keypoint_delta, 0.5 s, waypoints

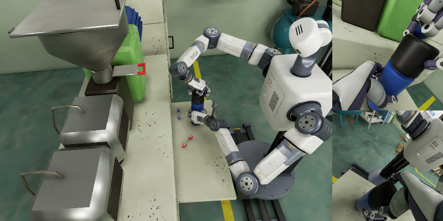R 114 825 866, 0 100 0, 100 0 -1, 65, tips 15 7 124, 24 87 125, 6 87 125, -10 42 56, -22 42 51. L 114 952 863, 9 47 88, 99 0 -10, 66, tips 15 -8 124, 21 -89 126, 4 -89 125, -13 -88 122, -27 -85 109. Camera 1074, -6 74 67, 100 8 0

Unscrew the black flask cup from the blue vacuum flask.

R500500500489499502510500501t500492500i500506500m500506500r500500500l501500500 L499500500487500501516501498t502454487i499525497m500515498r500506500l500500500
